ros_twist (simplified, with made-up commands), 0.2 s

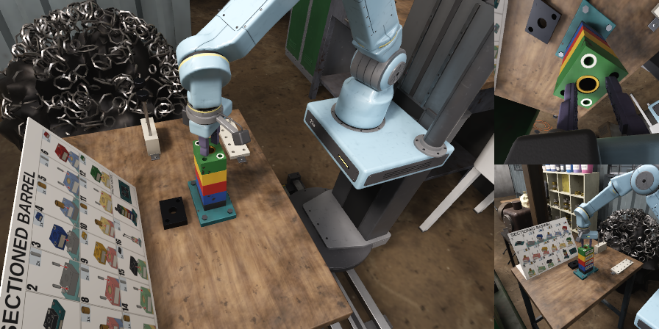R 583 134 197, 1 0 -100, -72 -69 -1, 33. Base. Camera 707 621 667, -29 -63 -72, -93 35 7

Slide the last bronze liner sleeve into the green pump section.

twist: {linear: {x: 0.006, y: 0.003, z: 0.055}, angular: {x: 0.00, y: 0.00, z: 0.00}}
gripper: {position: 0.033}
cmd_vel: {linear: {x: 0.000, y: 0.000}, angular: {z: 0.00}}
